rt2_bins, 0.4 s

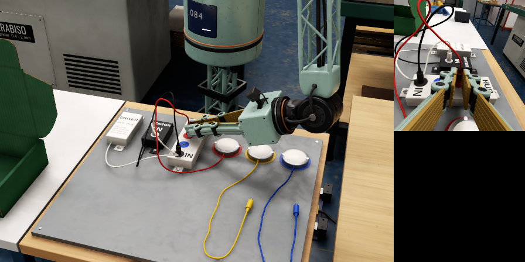R 605 334 60, 19 -89 -41, -98 -21 0, 11. Base. Camera 1480 1013 853, -64 -49 -59, -61 80 -1

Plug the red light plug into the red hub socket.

0 128 128 122 129 127 128 255 128 128 128
